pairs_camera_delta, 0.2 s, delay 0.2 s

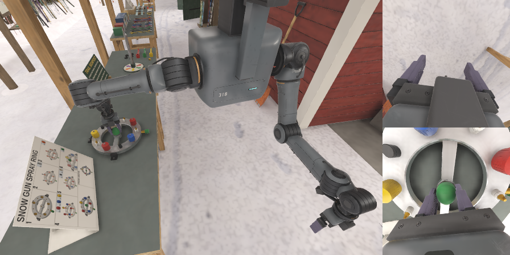R -476 22 1129, 3 72 69, 91 -30 27, 43. L 533 385 712, 3 73 69, -96 21 -18, 94. Base. Camera 832, -3 -73 -69

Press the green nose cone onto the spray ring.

R: position x=+1 y=+13 z=+12 grip=-10 | L: position x=+0 y=+0 z=+0 | base forward=+0 left=+0 turn_left=+0.0
